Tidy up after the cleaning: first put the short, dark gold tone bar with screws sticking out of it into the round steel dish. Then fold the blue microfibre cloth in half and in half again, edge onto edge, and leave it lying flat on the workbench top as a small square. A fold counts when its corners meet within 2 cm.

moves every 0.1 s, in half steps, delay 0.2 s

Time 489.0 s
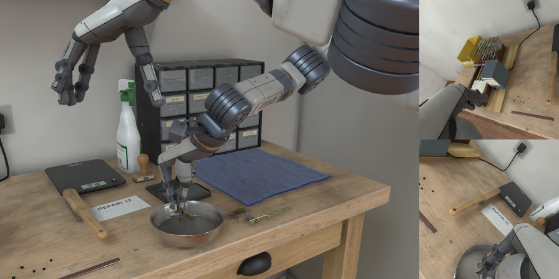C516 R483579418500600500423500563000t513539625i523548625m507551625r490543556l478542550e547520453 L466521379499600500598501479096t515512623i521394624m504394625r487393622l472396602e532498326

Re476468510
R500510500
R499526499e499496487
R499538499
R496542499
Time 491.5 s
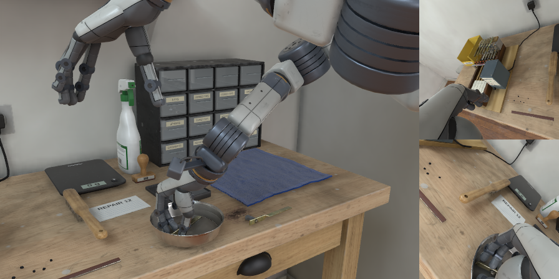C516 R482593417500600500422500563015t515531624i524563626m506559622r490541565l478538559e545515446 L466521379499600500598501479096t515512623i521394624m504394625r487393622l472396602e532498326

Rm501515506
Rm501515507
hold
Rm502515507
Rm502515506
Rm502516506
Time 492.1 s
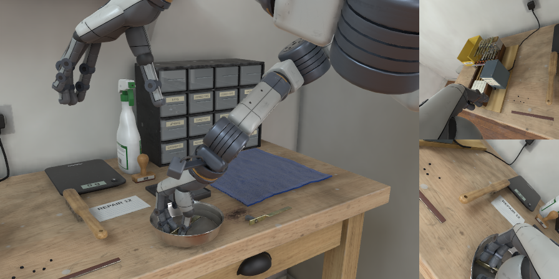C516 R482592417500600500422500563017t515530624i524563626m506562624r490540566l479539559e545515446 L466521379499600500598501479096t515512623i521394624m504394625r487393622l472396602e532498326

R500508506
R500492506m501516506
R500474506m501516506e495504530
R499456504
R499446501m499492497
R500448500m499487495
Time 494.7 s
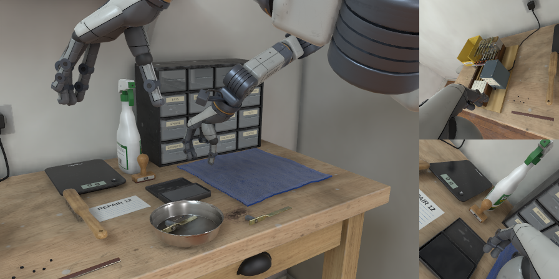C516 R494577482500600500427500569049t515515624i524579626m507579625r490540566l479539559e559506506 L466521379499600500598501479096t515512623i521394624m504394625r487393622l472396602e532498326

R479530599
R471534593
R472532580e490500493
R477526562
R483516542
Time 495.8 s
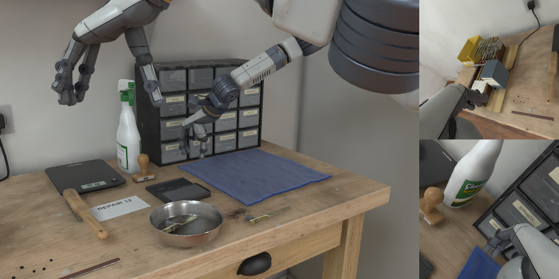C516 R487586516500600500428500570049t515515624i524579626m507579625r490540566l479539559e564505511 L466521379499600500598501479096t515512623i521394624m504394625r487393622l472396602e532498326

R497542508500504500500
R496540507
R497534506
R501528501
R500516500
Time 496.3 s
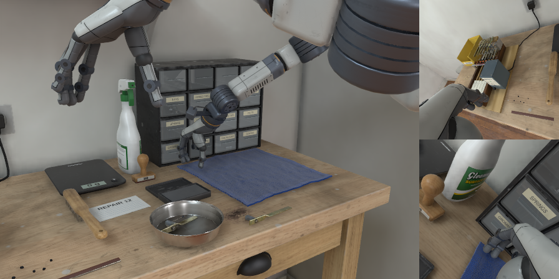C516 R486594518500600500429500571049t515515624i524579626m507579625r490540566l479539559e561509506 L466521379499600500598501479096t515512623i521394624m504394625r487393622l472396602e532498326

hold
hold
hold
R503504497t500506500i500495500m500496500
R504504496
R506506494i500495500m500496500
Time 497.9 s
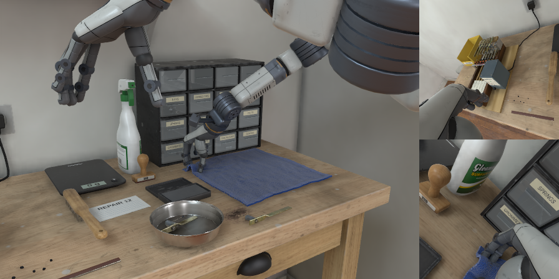C516 R488598516499600500429499571024t515527625i524564626m507567625r490540566l479539559e562511505 L466521379499600500598501479096t515512623i521394624m504394625r487393622l472396602e532498326

R509506494t500504500i500494500m500495500
R509506494t500504500i500494500m500495500
R509506494t500504500i500494500m500495500
R507506493t500504500i500493499m500495500
R507506493t500504500i500493499m500495500
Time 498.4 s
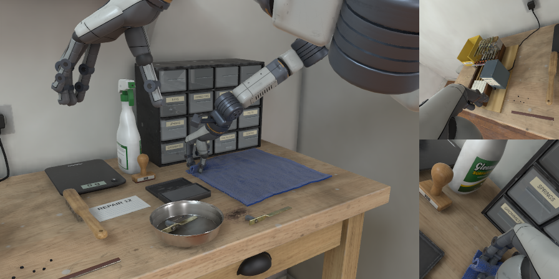C516 R489598515499600500429499571009t515534624i524556626m507560625r490540566l479539559e563511506 L466521379499600500598501479096t515512623i521394624m504394625r487393622l472396602e532498326

Rt500505500i499494499m500495500
Rt500506500i499499500m499494500
R504506499t500502499i499499499m499494499
Rt500504499i499498499m499498499
Rt502521493i497488496m499491495r500500499l500500499
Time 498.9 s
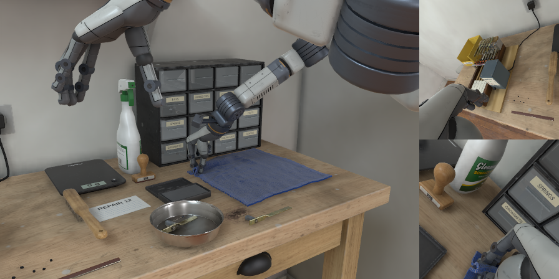C516 R490597514499600500429499571003t515536625i525552626m507555626r490540566l479539559e564511506 L466521379499600500598501479096t515512623i521394624m504394625r487393622l472396602e532498326

Rt504536484i495483492m499485491r500500497l501500498
Rt507546474i492478488m498479487l501500497
Rt507544475r500500497
Ri493478489r500500497l501501497
R504500499
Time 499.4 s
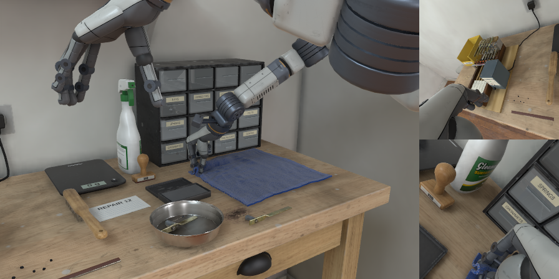C516 R490597514499600500429500571000t513538625i524550626m504553625r490540563l479539557e564511506 L466521379499600500598501479096t515512623i521394624m504394625r487393622l472396602e532498326

R504482496500502497500r500500497l500500498
R506460492r500501497l500500498e507474524
R510444482500504500500l500500498e512468530
R517440475500508500500r500501498l500501498e515470527
R522442465500510500500r500501498
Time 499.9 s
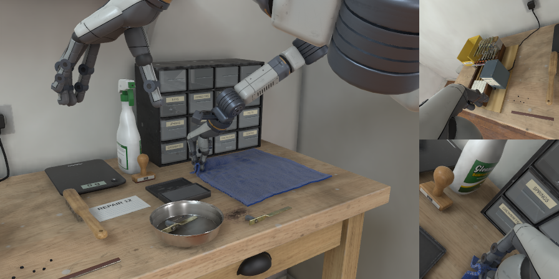C516 R491593513500600500430500571000t514538625i524549625m506553626r490540559l479539554e565509509 L466521379499600500598501479096t515512623i521394624m504394625r487393622l472396602e532498326

R523452458500512500500l500501499
R527462451500512500500r500501499l500501499
R530470445499514499500
R533482442499516499500r499501499l500501499
R533494440499516499500
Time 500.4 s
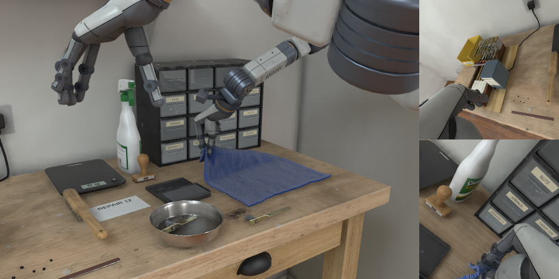C516 R497579503499600500437499578000t514538625i524549625m506553626r490542557l478541551e568504514 L466521379499600500598501479096t515512623i521394624m504394625r487393622l472396602e532498326

R533508440499516499500
R533520442500516500500e482522476
R532532444501514499500e482528470
R527540451500512497500
R525552459499510499500
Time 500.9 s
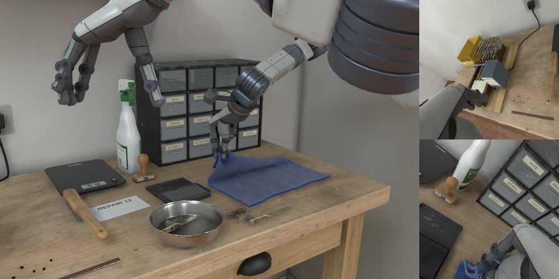C516 R506579487500600500450500587000t514538625i524549625m506553626r489543556l478542551e565508510 L466521379499600500598501479096t515512623i521394624m504394625r487393622l472396602e532498326

R517556469500508500500
R510552482500506500500
R506538492
R503520497
R501506499
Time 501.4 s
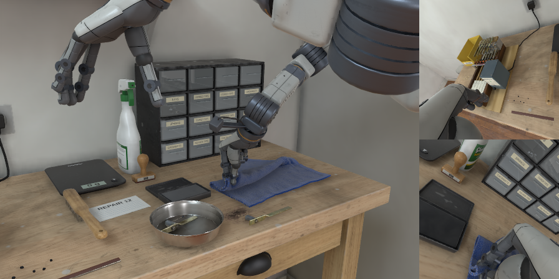C516 R512592477500600500458500591000t513538625i524549625m506553626r489543556l478542551e563517501 L466521379499600500598501479096t515512623i521394624m504394625r487393622l472396602e532498326

hold
hold
Rm498480488
Rt506533483i495486493m499486491r500500502l500499501
Rt503511495i499504500m500501497r501498506l501499503
Rt502492499i500515500m502512499l501497506
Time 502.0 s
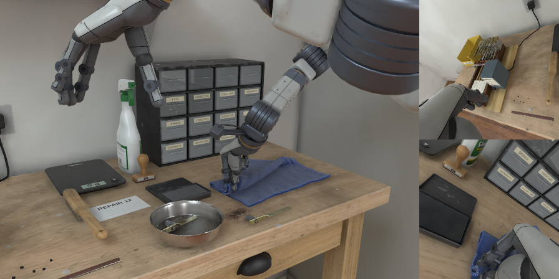C516 R512594476500600500458500591000t513538625i524549625m506553626r489543556l478542551e564519500 L466521379499600500598501479096t515512623i521394624m504394625r487393622l472396602e532498326

Rt503488500i501517500m504514500r500498507l501498505
Rt502485501i499516499m503513501l500499503
Rt501492501i499507500m501505501r500500504l500500502
Rt500498500i500501500
Rt500501500m499498500l501500502
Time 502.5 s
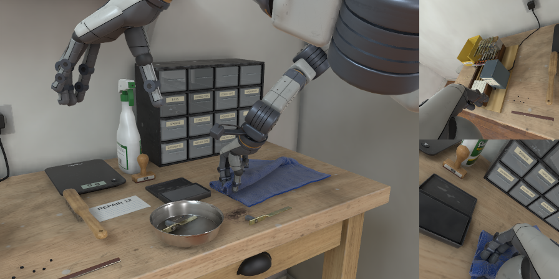C516 R512594476500600500458500591026t515527624i524568625m507568625r490540565l478539557e564518500 L466521379499600500598501479096t515512623i521394624m504394625r487393622l472396602e532498326

hold
Ri500499500l500500502
Rl500500501
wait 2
R500486500
R500470500
R499460501e494480514
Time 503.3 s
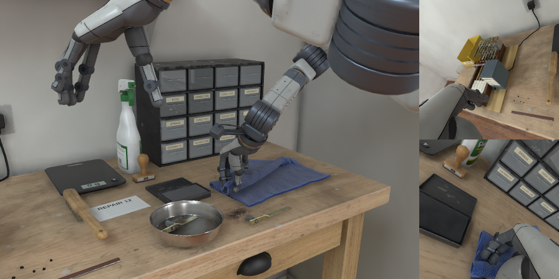C516 R512594476500600500458500591025t515527624i524567625m506567625r490540566l479539560e564518500 L466521379499600500598501479096t515512623i521394624m504394625r487393622l472396602e532498326

R499458501
R500464500
R500470500
R500482500
R500494500
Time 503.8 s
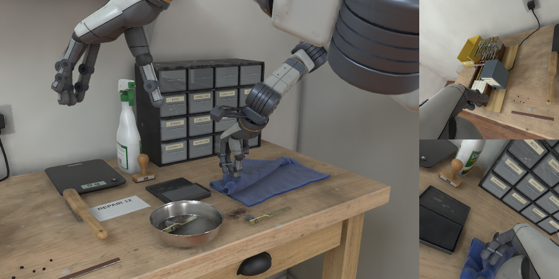C516 R512585476500600500458500591025t515527624i524567625m506567625r490540566l479539560e563514503 L466521379499600500598501479096t515512623i521394624m504394625r487393622l472396602e532498326

hold
hold
R508498517500498500500t500488500i500513500m500512500
R519496537
R530494560500496500500m500510500
R539490577500492500500m500504500
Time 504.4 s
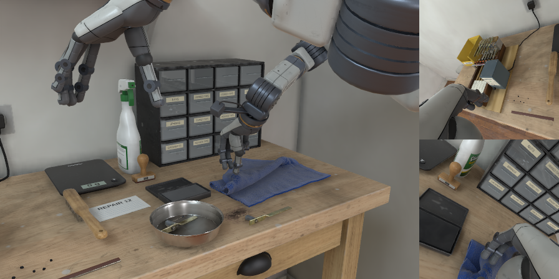C516 R513582478500600500458500591029t515525624i524569625m506569625r490540566l479539560e564513505 L466521379499600500598501479096t515512623i521394624m504394625r487393622l472396602e532498326

R544488588500492500500t500498500e564452560
R546490590500492500500e567446555
R546496592500494500500
R547504594500494500500
R548512592500494500500
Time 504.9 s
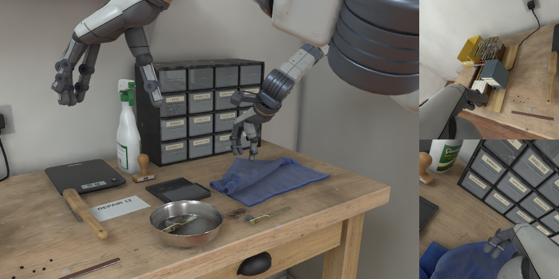C516 R523580498500600500452500588050t515514624i524580625m506579625r490540566l479539560e580503519 L466521379499600500598501479096t515512623i521394624m504394625r487393622l472396602e532498326

R546516590
R543518584500498500500
R539518580500498500500
R529514558500498500500
R521508541
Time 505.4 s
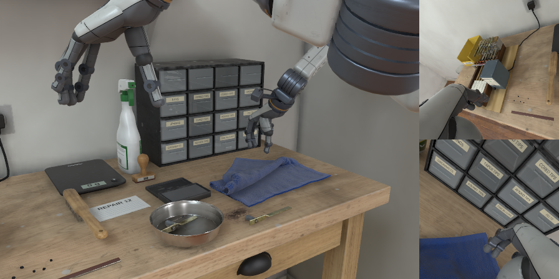C516 R536583523500600500448500586050t515514624i524580625m506579625r490540566l479539560e597492526 L466521379499600500598501479096t515512623i521394624m504394625r487393622l472396602e532498326

R510504521
hold
hold
hold
hold
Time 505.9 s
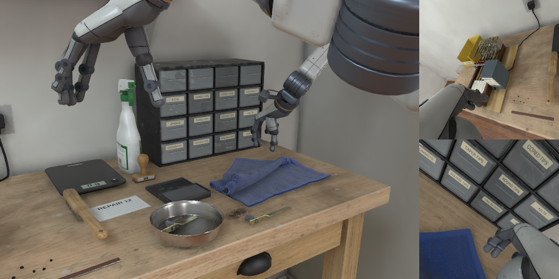C516 R541585533500600500448501585050t515514624i524580625m506579625r490540566l479539560e601489526 L466521379499600500598501479096t515512623i521394624m504394625r487393622l472396602e532498326

R484510501
R466520505500502500500
R449530508
R440538511500504500500e444540485
R448536509e448534484
R462530507501502501500
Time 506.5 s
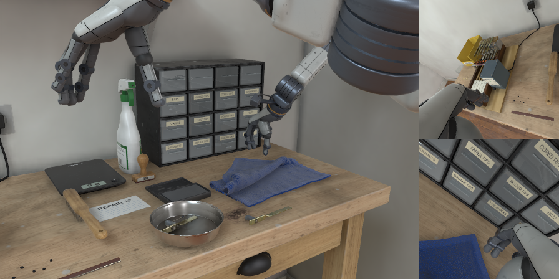C516 R534589534500600500448501586050t515514624i524580625m506579625r490540566l479539560e595494525 L466521379499600500598501479096t515512623i521394624m504394625r487393622l472396602e532498326

R480530503
R494526500
R500514500
R501506499
hold
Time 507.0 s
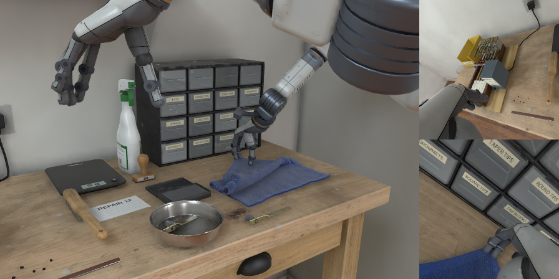C516 R526598535500600500450500587050t515514624i524579625m506579625r490540566l479539560e586502521 L466521379499600500598501479096t515512623i521394624m504394625r487393622l472396602e532498326

Rt500501500
Rt500506500i500495500m500496500
R503506497
R503506494
R504506493t500505500i500495500m500496500
R507506493i500495500m500496500
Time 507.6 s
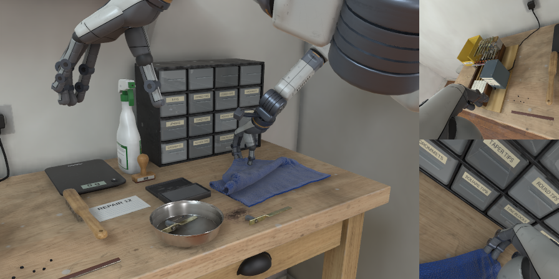C516 R525598535499600500450499587044t515517624i524576625m506576625r490540566l479539560e586502521 L466521379499600500598501479096t515512623i521394624m504394625r487393622l472396602e532498326

R507506493t501504500i500495500
R507506493t501504500i500495500m500496501
R506506492t501504500i500495500m500496501
R506508492t500504500i500495500m500496500
R507508490t500504500i500495500m500495500
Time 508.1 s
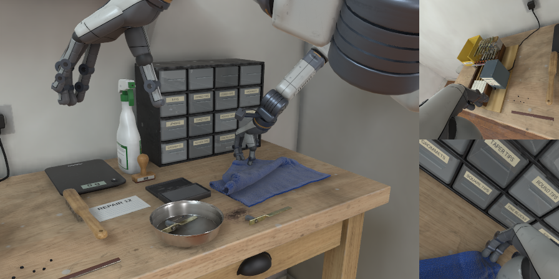C516 R526598534499600500450499587033t515522624i524570625m506571625r490540566l479539560e587502521 L466521379499600500598501479096t515512623i521394624m504394625r487393622l472396602e532498326

R507508490t500504500i500495500m500495500
R507508490t501503500i500495500m500496500
R507506490t501503500i500494500m500495500
R507506490t501503500i500494500m500496500
R507508490t500503501i500494500m500496501
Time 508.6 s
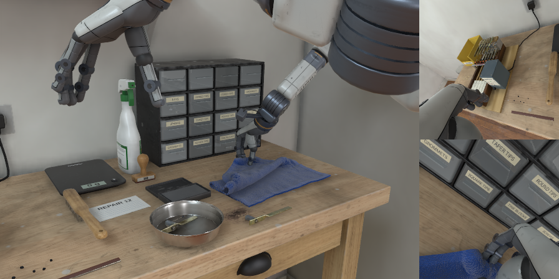C516 R527598532499600500450499587020t515529624i524563626m506564625r490540566l479539560e587502522 L466521379499600500598501479096t515512623i521394624m504394625r487393622l472396602e532498326

R507508490i500494500m500496501
R507508490t500503500i500494499m500495500
R507508490t500504500i500493500m500494500
R507508490t500504500i499494500m500495500
Ri499494499m500495500
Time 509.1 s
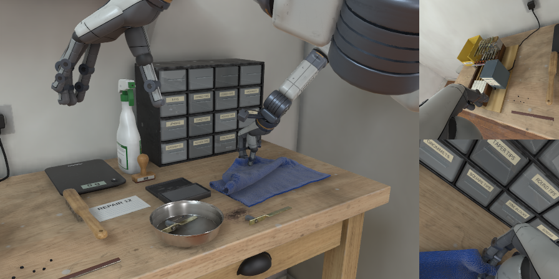C516 R528598531499600501450499587006t515534624i524555626m506557625r490540566l479539560e588502522 L466521379499600500598501479096t515512623i521394624m504394625r487393622l472396602e532498326

Rt500505500i499494498m500494500
Rt500506500i500496499m500494500
Rt501509498i498494498m500496498
Rt503526490i495485494m499487493r500500497l500500498
Rt505540479i492478489m497480487l501500497
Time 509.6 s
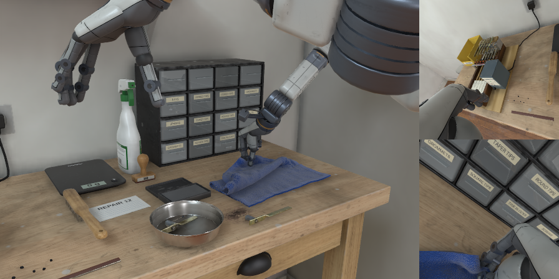C516 R528597531499600501450499587001t515535626i525551626m507553627r490540566l479539560e588502522 L466521379499600500598501479096t515512623i521394624m504394625r487393622l472396602e532498326

Rt506544475i491476488m496478486r500500497
R503508497499500499500r500500497l501501497
Ri491478489r500500497
Rr500500497l500500498
R506504497r500500497l500500498
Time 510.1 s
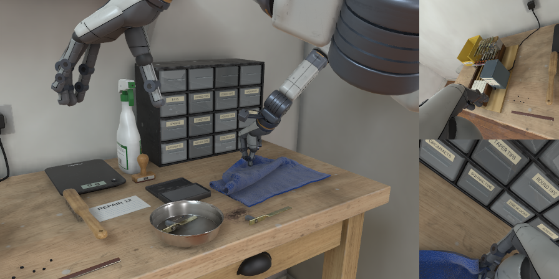C516 R528597530500600500450500587000t514537625i525549625m507552626r490540562l479540556e588502522 L466521379499600500598501479096t515512623i521394624m504394625r487393622l472396602e532498326

R509490497l500500498
R510470496499498499500r500501497l500501498
R514450495500496500500m497478486l500501498
R518442490500494500500
R527444488500492500500r499501499l500501499
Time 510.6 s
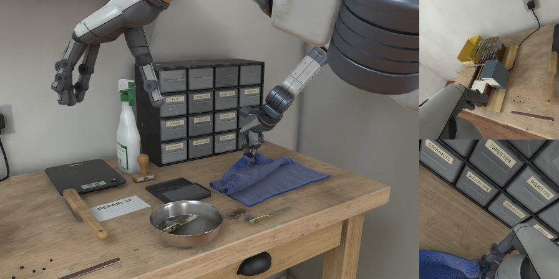C516 R529595530500600500450500586000t514537625i525549625m506552626r491540559l479540553e589500523 L466521379499600500598501479096t515512623i521394624m504394625r487393622l472396602e532498326

R534448483500490500500t507544475r499501499
R541456479500488500500
R548464475500486500500r500501499
R554472472500484500500
R555480471499482499500r500501499
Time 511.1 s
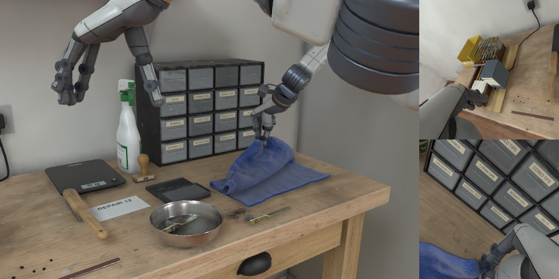C516 R539579525500600500442500581000t514537625i525549625m507552626r490542557l478541551e600489526 L466521379499600500598501479096t515512623i521394624m504394625r487393622l472396602e532498326

R557492470499482499500
R557504470500482500500
R558516471500482500500
R554524472500484500500
R548534475499486499500
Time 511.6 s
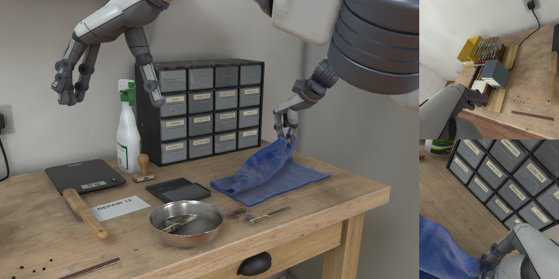C516 R554576517500600500429500570000t515537625i525549625m507551626r490543556l478541551e610480527 L466521379499600500598501479096t515512623i521394624m504394625r487393622l472396602e532498326

R543544478497488500500
R534552483500490500500
R527556485500492500500
R517550492
R510540496500498500500
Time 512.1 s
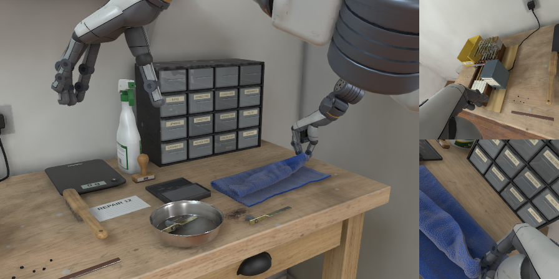C516 R566588511500600500421500561000t515537625i525549625m507551626r490543556l478541551e610483526 L466521379499600500598501479096t515512623i521394624m504394625r487393622l472396602e532498326

R504522499
R501506499
hold
hold
hold
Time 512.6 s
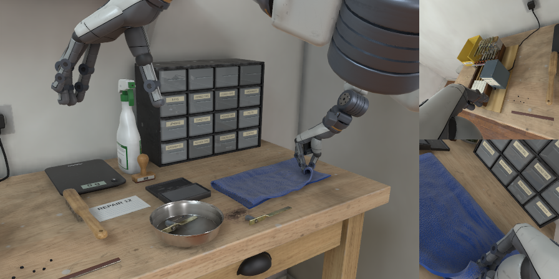C516 R568594510500600500420500560000t515537625i525549625m507551626r490543556l478541551e607490526 L466521379499600500598501479096t515512623i521394624m504394625r487393622l472396602e532498326

Rt506541478i492481490m497480488r500500501
Rt503524489i496494497m499493494r500499502l501499503
Rt501500498i499509500m499509499r500498506
Rt500489500i500516501m499515500r500497506l501498507
Rt500487500i499515499m499515500r500499507
Rt500487501i499513499
Rt500496500i499504499m500503500r500500502l500500502
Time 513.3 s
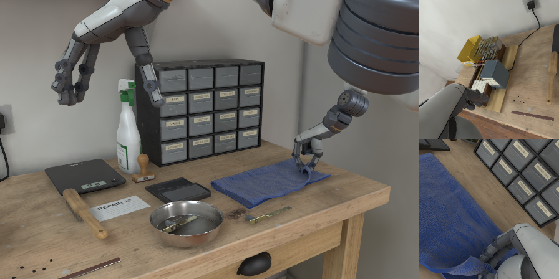C516 R568594510500600500420500560013t515533624i525561626m506562625r490540562l479540556e607490526 L466521379499600500598501479096t515512623i521394624m504394625r487393622l472396602e532498326

Rm501499500r500500501
Ri500498500r500500501
Rt500501500
Ri500501500
Rt501505499i500499500m500498500r500500499
Rt501510498i500497499m499496499r500500497l500500497
Rt501511497i500496499l501500497
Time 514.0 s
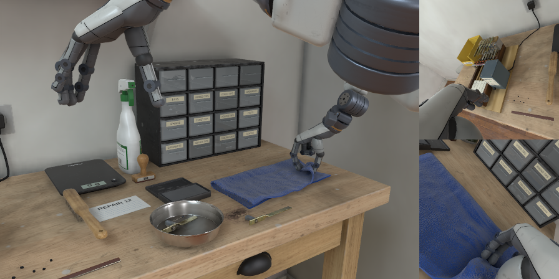C516 R568594510500600500420500560025t515526624i523567625m507567625r490540566l479539559e607490526 L466521379499600500598501479096t515512623i521394624m504394625r487393622l472396602e532498326

Rt500506499r500500497
Rt500500501i500499500r500500497l501501498
Rt500496501i500501500l500500498
R500496500t500496501i500501501m500501501r500501498l500500498e493494501 L500496500
R500484500l500500499e493482501 L500484500e500484500
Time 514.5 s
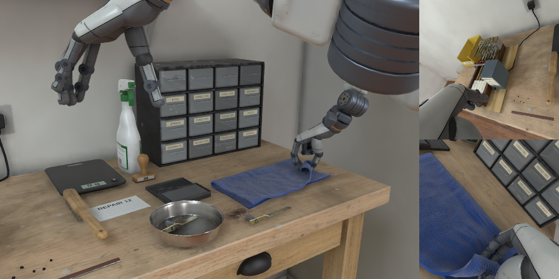C516 R568594510500600500420500560013t516535623i523564624m506563624r490540562l479540556e607490526 L466521379499600500598501479096t515512623i521394624m504394625r487393622l472396602e532498326

R499468501t499498501r500501501l500500501e499468501 L500468500e500466500
R501456501e503456500 L500456500e499456501
R500450500r500500502l500500502e503450500 L500450500e499454501
R501450499r500500502l500500502e501450501 L500450500e499454501
R500458500t500496500i500502500m501503500r500498503l500499504e500458500 L500458500e500456500
